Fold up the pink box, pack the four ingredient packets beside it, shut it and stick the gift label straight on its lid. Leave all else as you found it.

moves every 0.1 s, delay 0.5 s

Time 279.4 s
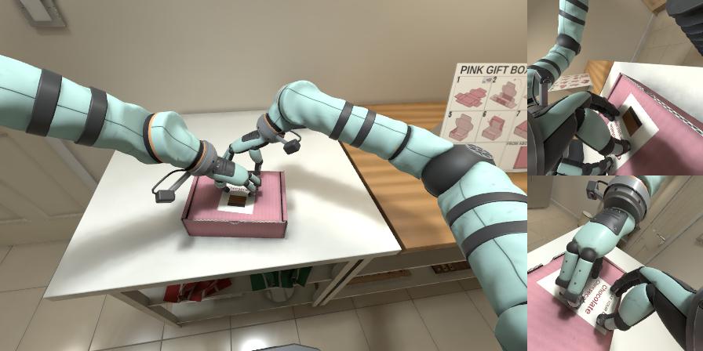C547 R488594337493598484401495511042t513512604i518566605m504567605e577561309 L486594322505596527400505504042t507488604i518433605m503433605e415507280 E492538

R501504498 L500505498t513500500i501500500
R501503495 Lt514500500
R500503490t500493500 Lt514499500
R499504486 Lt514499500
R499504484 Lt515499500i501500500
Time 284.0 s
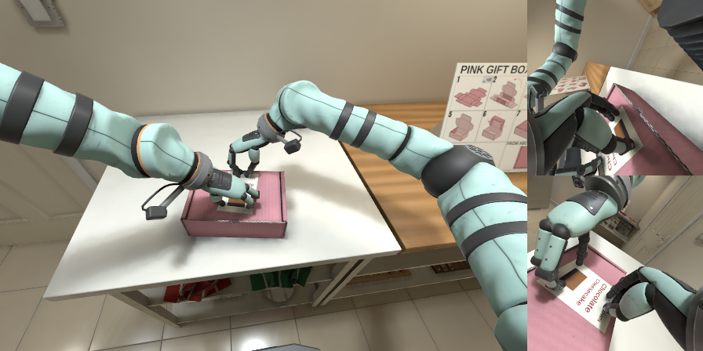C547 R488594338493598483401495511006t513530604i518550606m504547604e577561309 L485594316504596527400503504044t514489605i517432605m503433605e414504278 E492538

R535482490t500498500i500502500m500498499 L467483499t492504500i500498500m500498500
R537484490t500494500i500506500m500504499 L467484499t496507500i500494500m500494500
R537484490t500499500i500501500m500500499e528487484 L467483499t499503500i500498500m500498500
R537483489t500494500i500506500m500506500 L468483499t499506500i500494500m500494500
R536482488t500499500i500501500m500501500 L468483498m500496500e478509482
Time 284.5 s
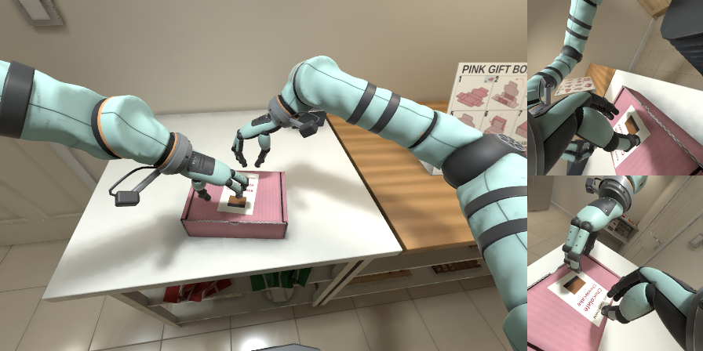C547 R496581335493598484401495511017t512525605i517554606m503556606e587553306 L476582315506596526400505504050t518491605i518429605m503429605e404498267 E492538

R536483489t500493500i500506500m500506500 L467483498t500506500i500493500m500493500e475515482
R534485490t500494500i500505500m500506500 L468485499i500496500e479515484
R521490494 L480491500m500497500e489509492
Rm500503500 L493496500e498503500
Le501501503
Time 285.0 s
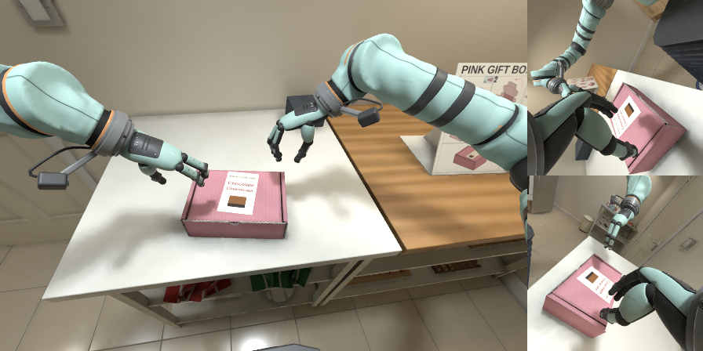C547 R516572330493598484401494511027t512520605i518559606m503559605e603547296 L459573315506596526400506504064t513499605i518423606m503423606e390500254 E492538

hold
hold
hold
hold
hold
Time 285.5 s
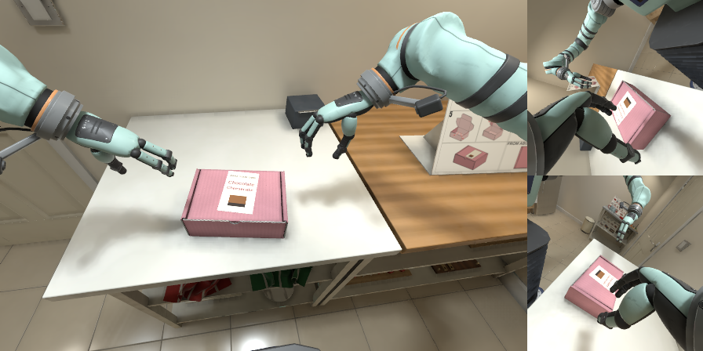C547 R528567327493598484401495511039t512514605i518565606m503566605e609543290 L448568315506596526400505504074t513504605i518417606m503417606e384504249 E492538

R499499499 L499499499
hold
hold
hold
hold
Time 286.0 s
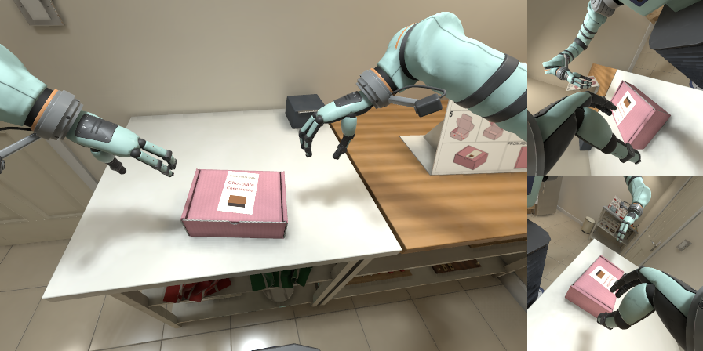C547 R528567327493598483401495511039t512513605i518565606m503566605e609543290 L448568315506596526400505504074t513504605i518417606m503417606e384504249 E492538

hold
hold
hold
hold
hold
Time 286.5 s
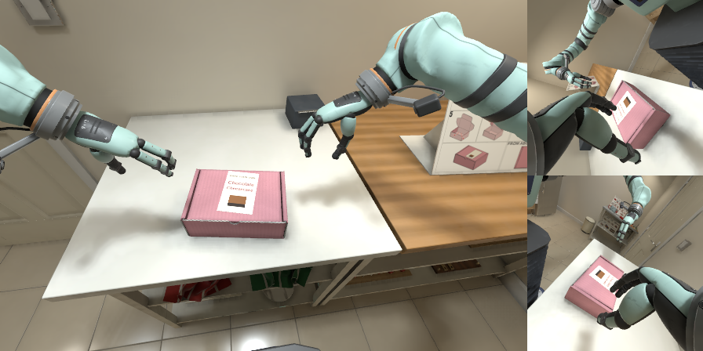C547 R527567327493598483401495511039t512513605i518565606m503566605e609543290 L448568315506596526400505504074t513504605i518417606m503417606e384504249 E492538

hold
hold
hold
hold
hold
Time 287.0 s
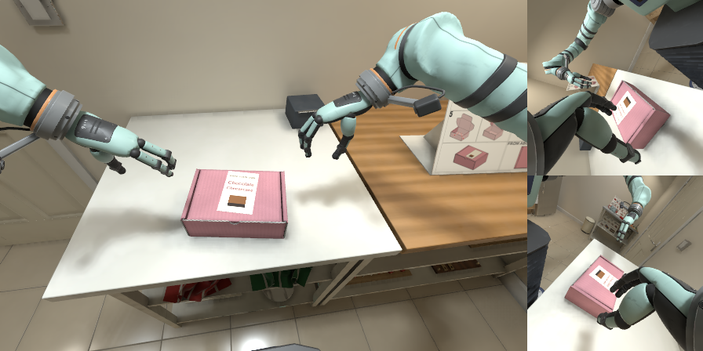C547 R527567327493598483401495511039t512513605i518565606m503566605e609543290 L448568315506596526400505504074t513504605i518417606m503417606e384504249 E492538

done
